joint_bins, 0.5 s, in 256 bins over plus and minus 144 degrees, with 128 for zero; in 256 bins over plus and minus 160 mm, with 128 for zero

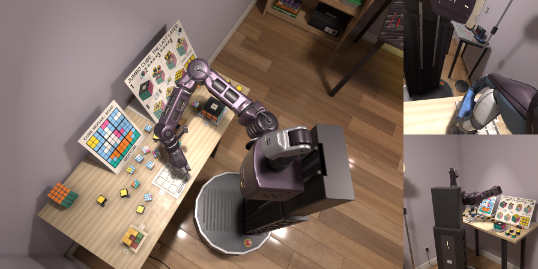R joints 101 43 -120 112 132 -56 -63, 340 -82 105, -23 -11 -97, -40 92 -1, 53, tips 12 5 104, 20 71 105, 5 71 105, -8 34 48, -18 34 43. Torso joints 620. Base. Camera 338 287 1239, -5 -41 -91, -100 -5 8

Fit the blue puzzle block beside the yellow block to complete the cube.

128 114 130 118 131 139 144 121 128 128 128 128 128 128 128 128 128 128 128 128 128 128 128 128 128 128 128
